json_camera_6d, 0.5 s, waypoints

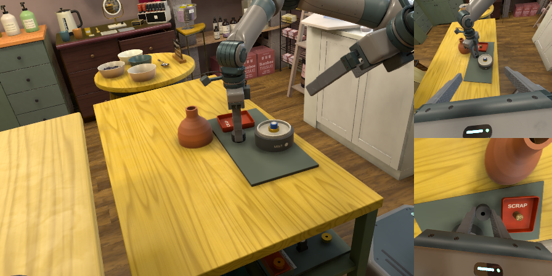R 100 -14 1060, 12 86 50, 2 -51 86, 43. L 279 -126 712, -30 28 91, 86 -34 39, 128. Camera 568, -12 -85 -51
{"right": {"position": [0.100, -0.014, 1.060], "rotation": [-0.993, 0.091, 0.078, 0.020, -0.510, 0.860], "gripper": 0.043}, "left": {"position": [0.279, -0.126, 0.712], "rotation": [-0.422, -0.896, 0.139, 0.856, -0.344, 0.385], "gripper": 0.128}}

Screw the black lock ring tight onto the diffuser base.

{"right": {"position": [0.102, -0.051, 1.035], "rotation": [-0.985, 0.167, -0.050, -0.127, -0.493, 0.861], "gripper": 0.033}, "left": {"position": [0.279, -0.127, 0.711], "rotation": [-0.418, -0.898, 0.139, 0.859, -0.341, 0.382], "gripper": 0.128}}
